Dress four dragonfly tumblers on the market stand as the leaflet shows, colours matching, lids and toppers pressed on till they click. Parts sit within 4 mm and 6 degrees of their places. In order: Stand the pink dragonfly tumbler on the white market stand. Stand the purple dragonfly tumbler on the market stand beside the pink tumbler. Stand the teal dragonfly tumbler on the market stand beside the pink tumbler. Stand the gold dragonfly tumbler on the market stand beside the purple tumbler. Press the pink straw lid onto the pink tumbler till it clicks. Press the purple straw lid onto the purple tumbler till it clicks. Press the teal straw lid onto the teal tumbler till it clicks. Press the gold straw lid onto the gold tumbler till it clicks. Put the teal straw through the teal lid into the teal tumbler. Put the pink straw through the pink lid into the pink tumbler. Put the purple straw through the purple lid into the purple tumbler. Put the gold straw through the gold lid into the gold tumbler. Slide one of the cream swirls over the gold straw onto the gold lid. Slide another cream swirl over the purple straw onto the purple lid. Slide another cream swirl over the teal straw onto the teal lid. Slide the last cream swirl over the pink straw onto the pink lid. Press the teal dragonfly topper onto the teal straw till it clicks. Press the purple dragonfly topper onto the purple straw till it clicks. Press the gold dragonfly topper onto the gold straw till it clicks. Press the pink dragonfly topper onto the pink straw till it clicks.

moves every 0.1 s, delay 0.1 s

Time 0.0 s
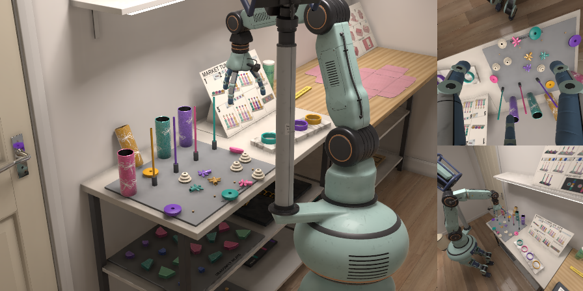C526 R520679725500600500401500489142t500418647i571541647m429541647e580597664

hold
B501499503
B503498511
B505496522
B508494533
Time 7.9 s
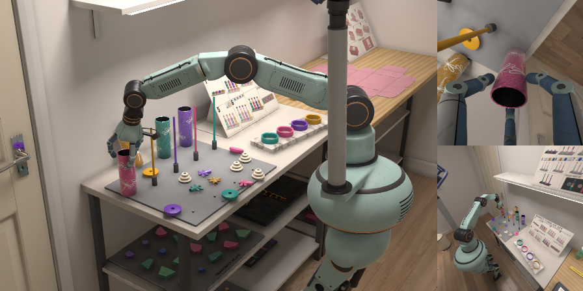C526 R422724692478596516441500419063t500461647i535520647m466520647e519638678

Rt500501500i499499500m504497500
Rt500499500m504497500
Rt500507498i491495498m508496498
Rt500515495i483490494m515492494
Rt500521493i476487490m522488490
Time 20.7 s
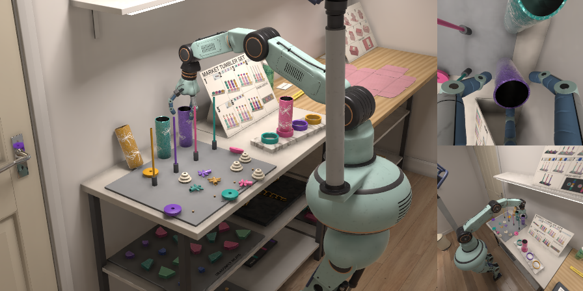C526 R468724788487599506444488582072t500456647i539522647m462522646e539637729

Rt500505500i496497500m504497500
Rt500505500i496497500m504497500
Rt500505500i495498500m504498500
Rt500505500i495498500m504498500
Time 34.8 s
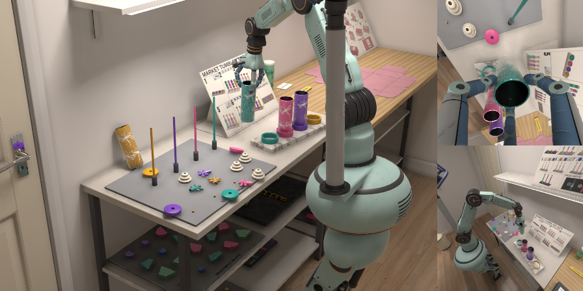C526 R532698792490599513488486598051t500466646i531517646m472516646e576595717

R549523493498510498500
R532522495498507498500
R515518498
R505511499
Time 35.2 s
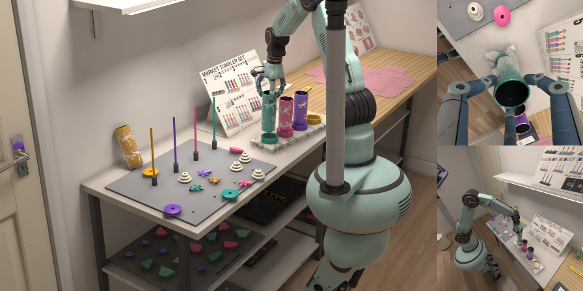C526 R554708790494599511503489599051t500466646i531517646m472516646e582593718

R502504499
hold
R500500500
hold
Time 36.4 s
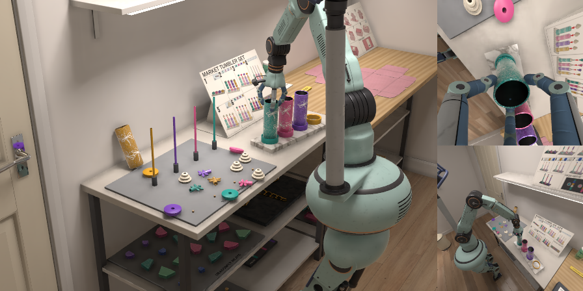C526 R555717790495599511503489599051t500466646i531517646m472516646e581596722

R500508500
R500504499
hold
hold
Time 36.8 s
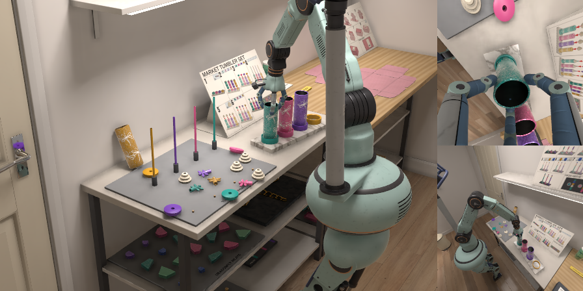C526 R555720789495599511503489599051t500466646i531517646m472516646e580598723

hold
Rt500509497i488493496m511493496
Rt500501500i499500500m501500500
Rt500498500i502501500m498501500
Rt500496500i503502500m497502500
Rt500493500i506503500m492504500
Rt500494500i505503500
Ri502502500
Rm498501500
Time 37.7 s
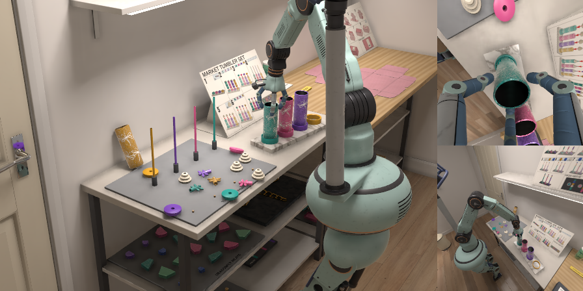C526 R555720789495599511503489599064t500460646i536520646m467520647e580598723

Ri499500500
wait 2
R500487500
R499474500500500501500t500494500i505503500m495503500
R491466495500498501500t500482500i516509500m484509500
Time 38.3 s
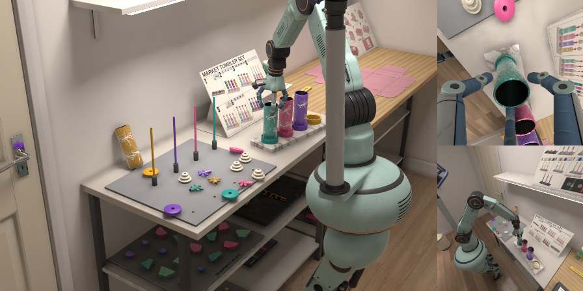C526 R555720789495599511503489599068t500458646i536521646m464521647e580597722

R481465488499496501500t500480500i518510500m482510500
R466471480498493503500
R454479473497491504500t500494500
R449487471497491505500
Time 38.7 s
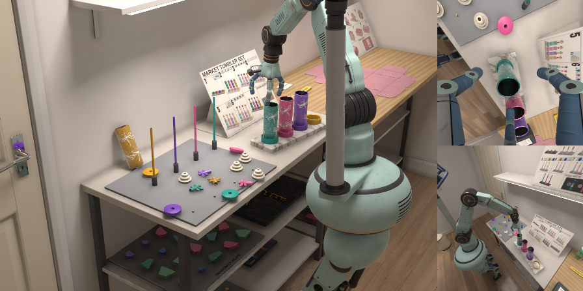C526 R546704785491599510498490599107t500438647i553531647m447531647e581591714

R446491471498491506500
R445495471497492506500
R445497472497493507500
R444499473497494507500
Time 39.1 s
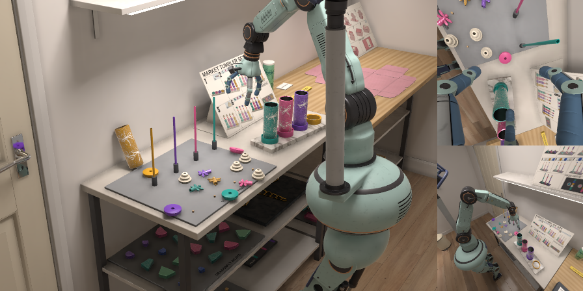C526 R523699772484599505485493599111t500436647i555532647m445532647e576591709

R443500475498495508500
R441502478498494508500
R441503480499492508500
R440505483501488508500
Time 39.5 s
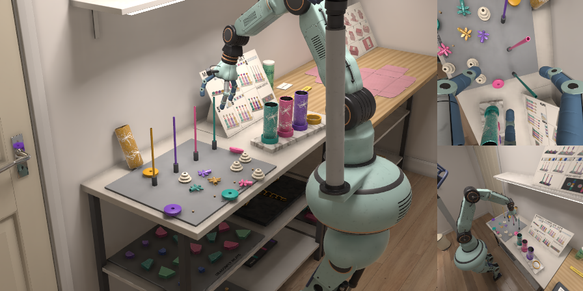C526 R499699761473596500477494597111t500436647i555532647m445532647e568594708

R440507487504484508500
R439509490506481509500
R439510492507479509500
R439512493508480509500
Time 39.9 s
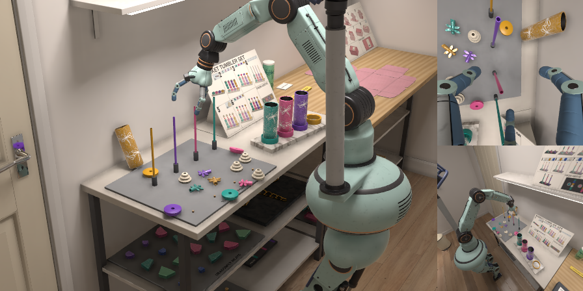C526 R472702754464593497457486589111t500436647i555532647m445532647e556601709

R440515494508482510500
R440517494507485510500
R441519494505489509500
R445523494503495509500
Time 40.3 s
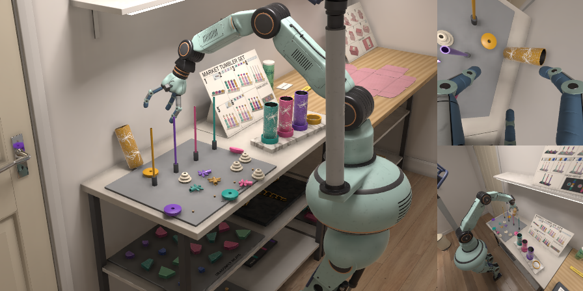C526 R446707751453588495438471573111t500436647i555532647m445532647e542615712

R451525493501499508500
R464523496500500506500
R478519498
R490511500500501502500
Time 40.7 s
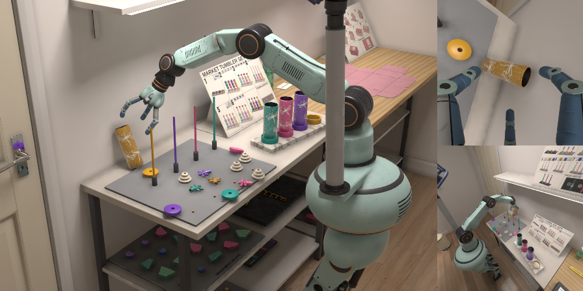C526 R425716747445584495437464569111t500436647i555532647m445532647e531631713

hold
hold
hold
R494510500
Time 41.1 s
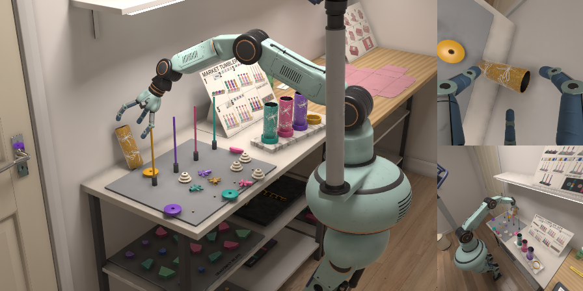C526 R423719747444583495439463570111t500436647i555532647m445532647e529635713

R488519500
R485525499
R485523499
R487521499
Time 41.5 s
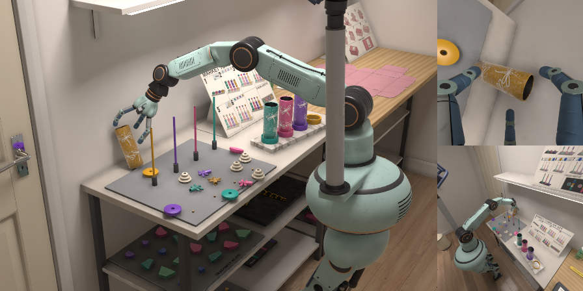C526 R419726747444583495439463570111t500436647i555532647m445532647e526642713

R489517499
R494510500
hold
hold
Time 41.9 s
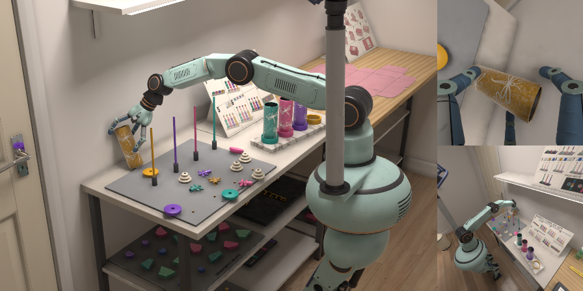C526 R414733747444583495438463570111t500436647i555532647m445532647e523653713

R500500500t500508500i495497500m505497500
Rt500514500i489494500m510494500
Ri489494500m510494500
Rt500506500i489494500m510494500
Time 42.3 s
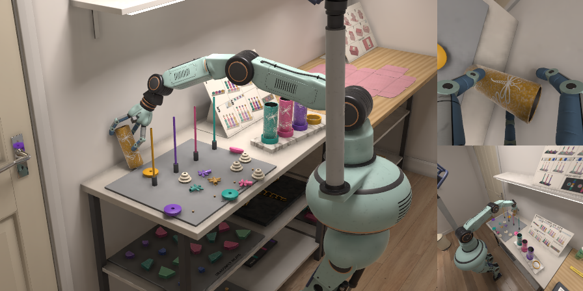C526 R414733747444583495439463570094t500447647i548528647m451528647e523653713

Rt500502500i496497500m504498500
Rt500503500i496497500m504498500
Rt500505500i497498500m504498500
Rt500503499i494497499m506496499
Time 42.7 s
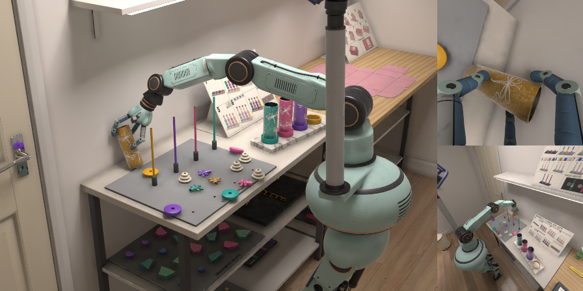C526 R414733747444583495439463570080t500451647i541523647m458524647e523653713

Rt500503500i499499500m502499500
Rt500506499i493496499m507496499
Rt500500501i500500501m500500501
R501499499500500499500t500501500
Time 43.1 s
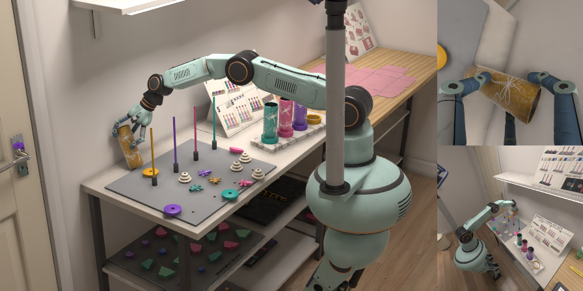C526 R414733747444583495439463570069t500456646i536520646m463521646e523653713

R502499498501500497500t500502500m500500501
R504499497501500495500i496498499m504498499
R505499496501500494500t500506499i490495498m509495498
R506498496501501494500t500502500i497498499m503498499
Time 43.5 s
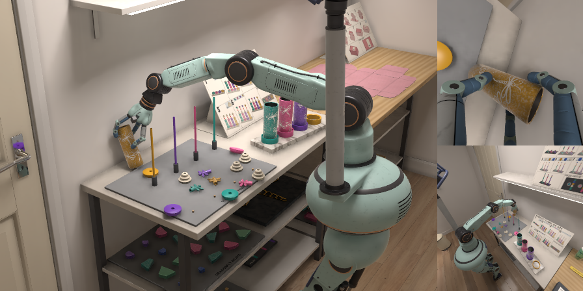C526 R416733746448586496437465569068t500457646i536520646m464521647e523652713

R507499495501501493500t500505500i493497499m507496499
R507499495502500493500t500506499i492496498m510495498
R507499496502500493500t500507499i491496498m510495498
R507498496501501493500t500504499i493497499m507495499
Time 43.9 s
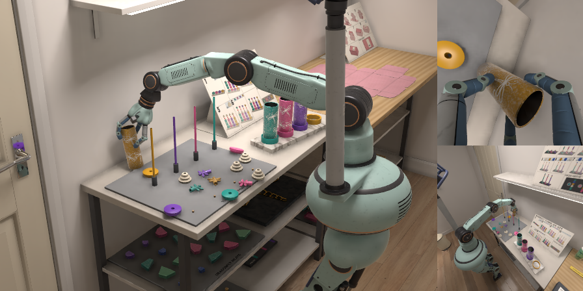C526 R419732744457590498434470569060t500461646i532517646m467519646e522652711

R507498495501501493500t500502499i496500499m504496499
R507498495502501494500t500499500i499501500m502497500
R506498496501501495500t500498500i501502500m500498499
R503499498500500496500m499500500
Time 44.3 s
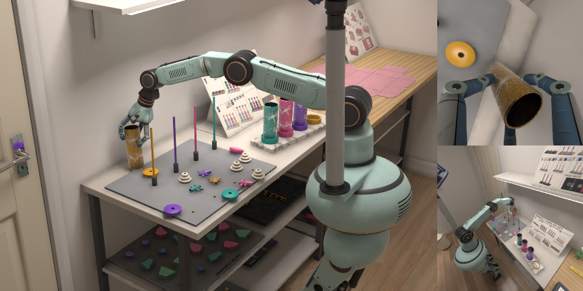C526 R422731742465594501433474569059t500462646i532518646m467518646e521651709

Rt500500501i501502501m499502501
R500500500500500500500i501501501
Rt500504501i501501501m504499501
Rt500505500
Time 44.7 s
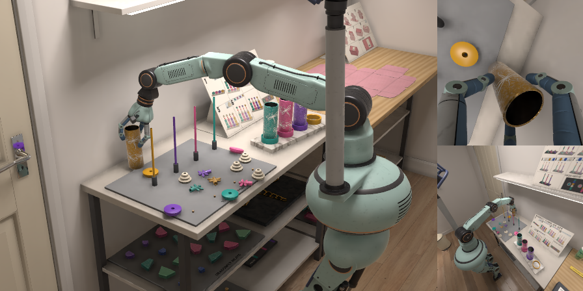C526 R422731742468595501432476569062t500461647i534520646m466519647e521652708

Rt500506500m505497500
Rt500506500m500500499
Rt500503499i496497499m505497498
Rt500509497i486492496m514492495
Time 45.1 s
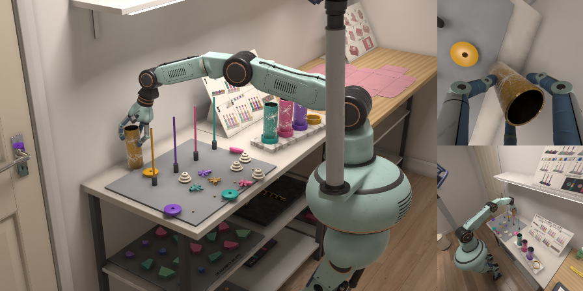C526 R423731742468595501432476569057t500466647i535521647m469519647e521652708

Rt500515494i478487492m522487491
Rt500517493i476487491m524486490
R500500500t500517494m523487491
hold
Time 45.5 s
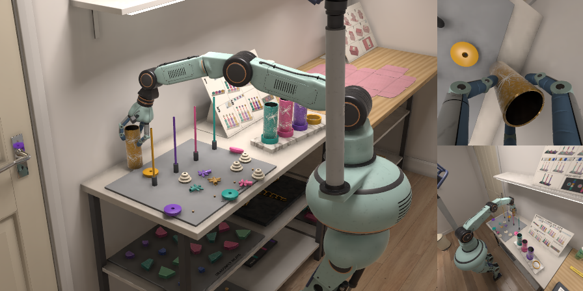C526 R422731742468595501432476569053t500468646i533519646m470517646e521652708

hold
R503487498
R507474499
R519467511500497498500
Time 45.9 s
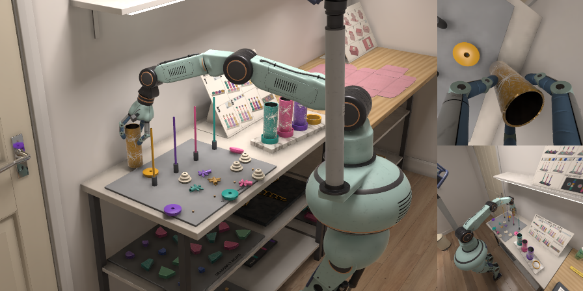C526 R423727742467595501432476569053t500468646i532519646m470517646e521650708

R532469525500494496500
R541473537500492495500
R546478542500491495500
R548482544499491496500
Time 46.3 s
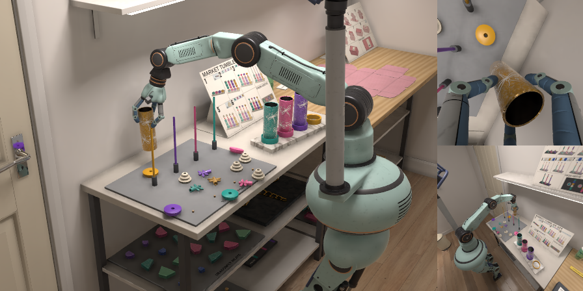C526 R438715753472596499425479563053t500468646i532519646m470517646e528637712

R549484545499491496500i477489492m524488491
R550487544500492496500
R550489543500494497500
R551489543499495497500
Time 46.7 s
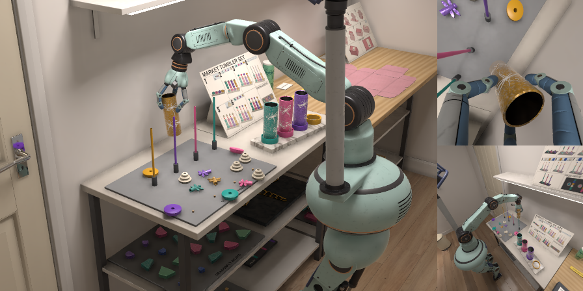C526 R459709772478597495417484553053t500468646i532519646m470517646e538629722

R551491542499495498500
R552493541499496498500
R554494540
R555495539499499499500
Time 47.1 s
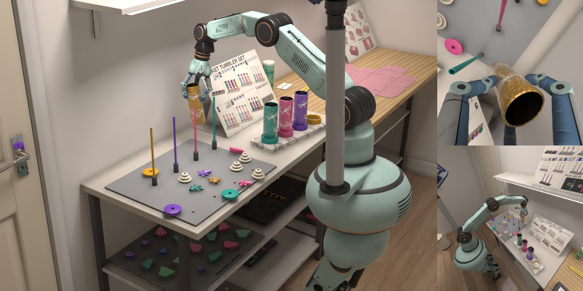C526 R481706790481598492413487548053t500468646i532519646m470517646e549625731

R556496538
R557497537
R557498535499501500500m525489490
R558499534
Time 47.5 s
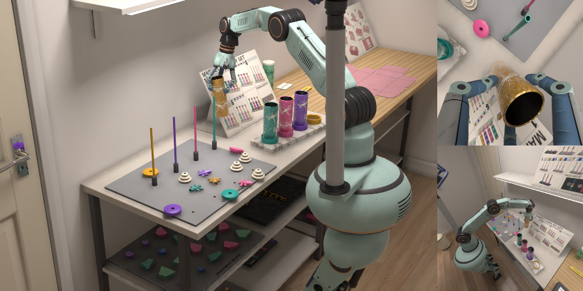C526 R506704807481598491413487548053t500468646i532519646m470517646e560623739

R558500533500501500500
R559500532501501501500
R559500531501500502500
R561500530502500502500
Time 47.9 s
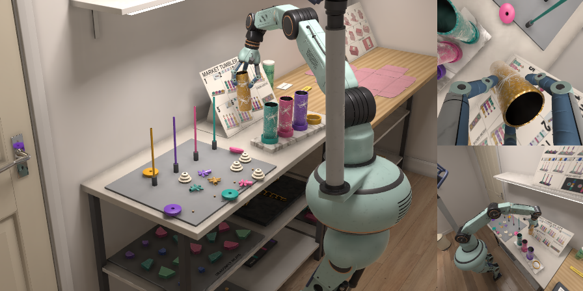C526 R531704821479597491414486549053t500468646i532519646m470518646e572624746

R561501529502499502500
R561502527503498502500
R562503525503498503500
R563504522503498503500
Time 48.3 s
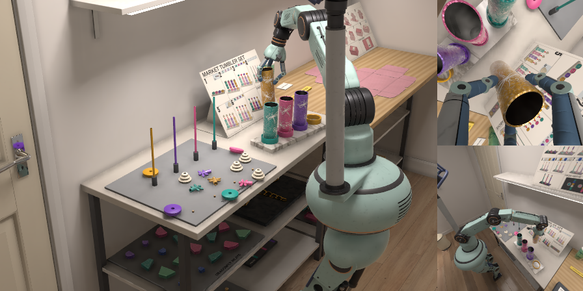C526 R558705833475597493413481546053t500468646i532519646m470518646e586627752

R563505519504497503500
R564508514503497503500
R565509509502498503500
R563515500499500504500
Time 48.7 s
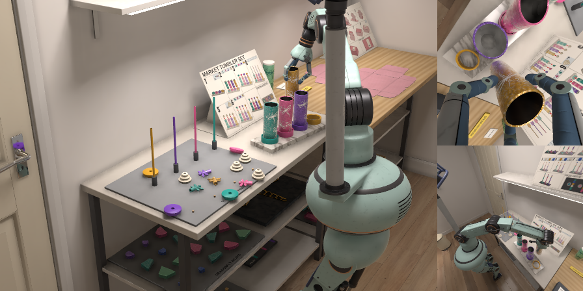C526 R585708840470595496413475542053t500468646i532519646m470518646e600631757

R557518494497501503500
R538520493497502502500
R518518495498501501500
R507512497
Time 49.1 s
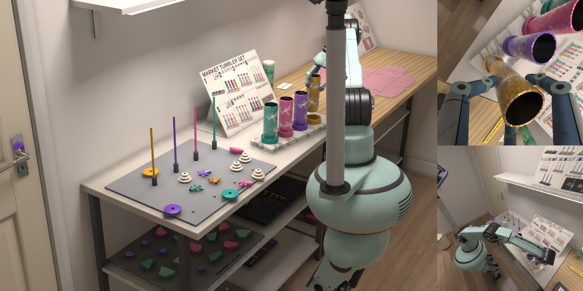C526 R606716838466594493415472544053t500468646i532519646m470517646e613636759

hold
R500501500
R500500500
hold
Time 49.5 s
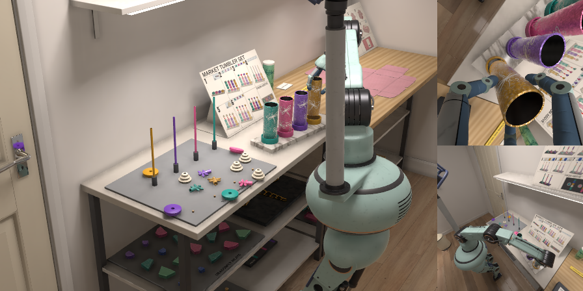C526 R607718838466594493415472544053t500468646i532519646m470518646e615638759

Ri476490492m525489490
R500500500
R500502499
R501504498
R501505498501500500500
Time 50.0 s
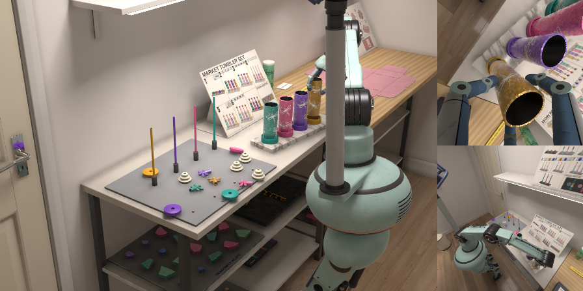C526 R607718838466594493415473544053t500469646i532520646m470518646e615638759

R501506498
R500508499
R500511500
R500513500m525490491
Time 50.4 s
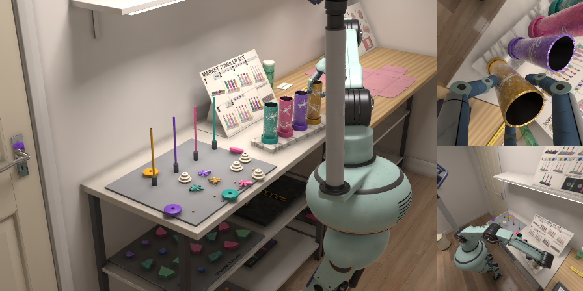C526 R607722837466594494415472544053t500469646i532520646m470518646e615637759

R500513500
R500511500
R500508500
hold
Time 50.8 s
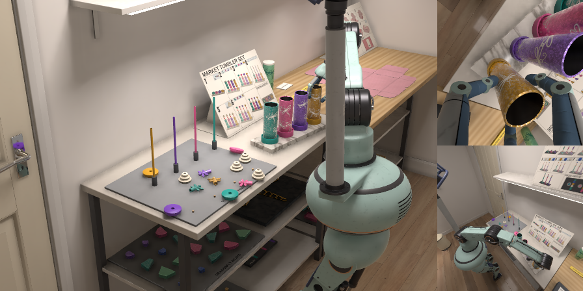C526 R607727837466594494414472544053t500469646i532520646m470518647e615640760

hold
hold
R500502500t500511496i482492495m519491493
Rt500504499i494497499m507497499
Rt500499500i501500500m499500500
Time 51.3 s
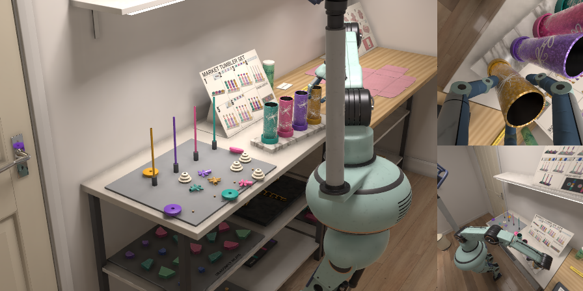C526 R607728837466594494415472544053t500469646i532520646m470519647e615640760

Rt500497500i502501500m497501500
Rt500495500i503502500m496502500
Rt500487500i507504500m492504500
Rt500489500i507504500
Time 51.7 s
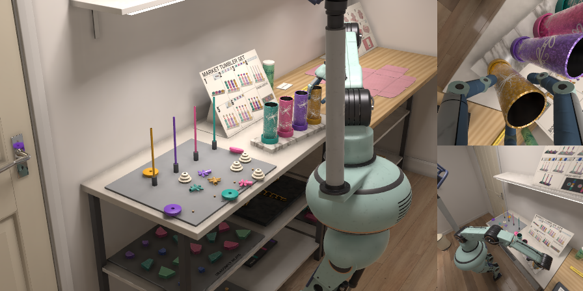C526 R607728837466594494415472544062t500464646i536522646m467520647e615640760

Rt500494500i502501500m496501500
Ri499498500
Ri498498500
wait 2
R500487500
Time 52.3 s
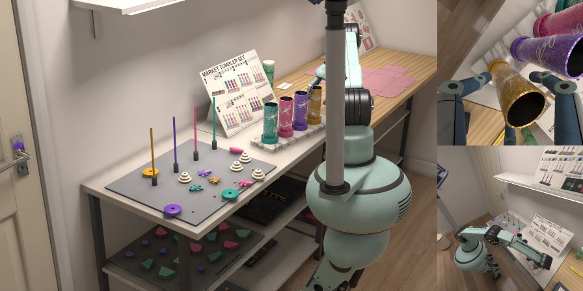C526 R607728837466594494415472544073t500456646i539523646m462522647e615640760

R500473500
R500463500
R498460499499501500500i499499500m501499500
R489460494496506499500m501500500
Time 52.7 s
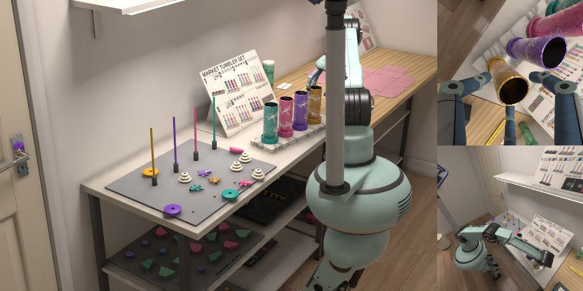C526 R607716837466594494415472544073t500456646i539523646m462522647e615636759

R477466487492512499500
R462476478487518498500
R452486472483523497500
R447493469483524496500
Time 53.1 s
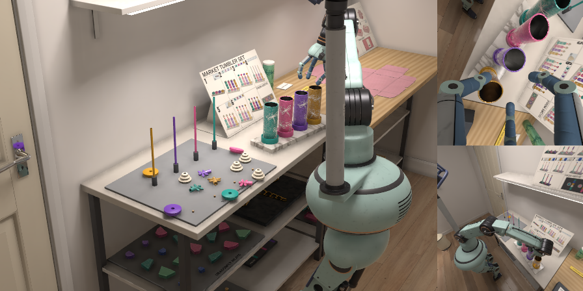C526 R595703830467594488426482564072t500456646i538522646m462522647e609626754

R447498467484524495500
R448501467485522495500
R447503467486520495500
R447507466488516495500
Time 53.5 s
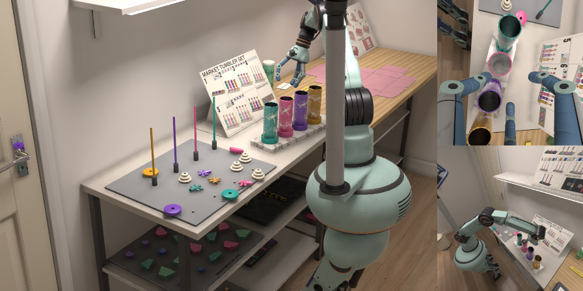C526 R575702818468592479449501586072t500456646i538522646m462522647e597617748

R448510465490513495500
R451514466493508497500
R453518466496502498500
R455524466500492500500
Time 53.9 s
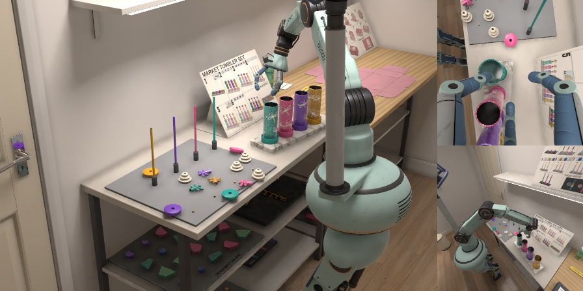C526 R550708801470591472467518593072t500456646i538522646m462522647e586613743

R458530468503483503500
R465534471506477506500
R472534475508472507500
R478533478509470508500
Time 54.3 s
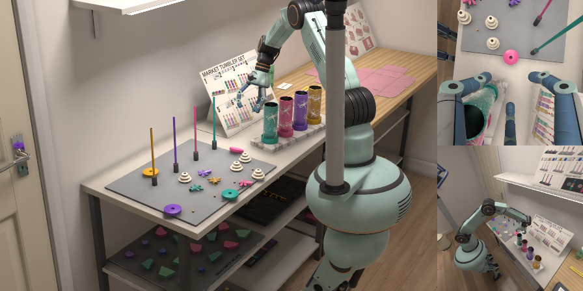C526 R533721787473591469443511581072t500456646i538522646m462522647e576614739

R482532481509470508500
R485532484509470509500
R488531486508470509500
R491532487508471509500
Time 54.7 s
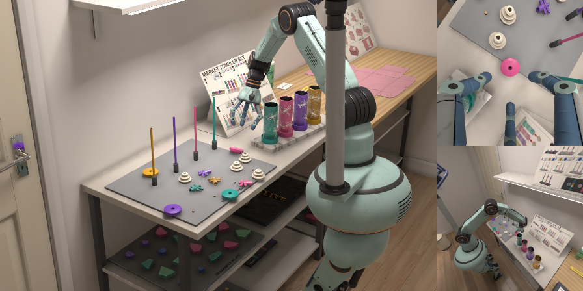C526 R526735779476592470412493548072t500456646i538522646m462522647e569618740

R493531488507474508500
R494527490505482506500
R496521493503490503500
R498511497
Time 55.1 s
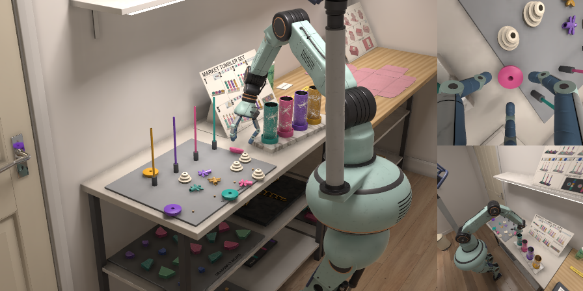C526 R523748774477592470403481516072t500456646i538522646m462522647e564624742

R499503499
hold
hold
R497507497500499500500
R495515495
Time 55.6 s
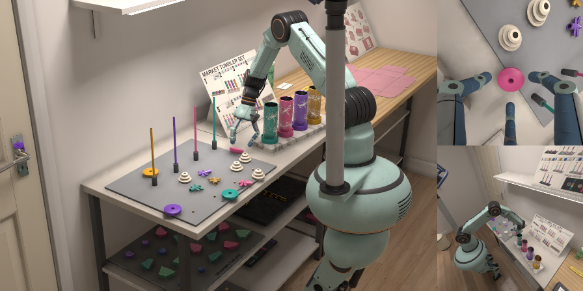C526 R522749774477593470403480514072t500456646i538522646m462522647e563626742

R495517495
R496514496
R498508497
hold
